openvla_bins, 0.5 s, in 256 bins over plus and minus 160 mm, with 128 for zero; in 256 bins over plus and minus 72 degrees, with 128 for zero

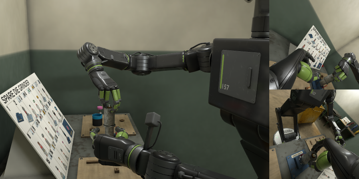R -94 67 937, -1 98 20, 72 15 -68, 33, tips 16 22 124, 24 70 125, 7 70 125, -10 43 56, -22 42 51. L -74 112 694, -15 -21 97, 99 -1 15, 25, tips 15 -19 124, 15 -74 125, 7 -43 74, -10 -40 66, -21 -39 59. Base. Camera 415, 2 -98 -20

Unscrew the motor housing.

128 128 129 128 126 128 138 128 111 130 129 140 129 128 142 129 128 126 130 127 127 131 128 128 128 128 128 128 65 128 128 128 128 128 128 128 128 128 128 128 128 128 128 128 128 128 128
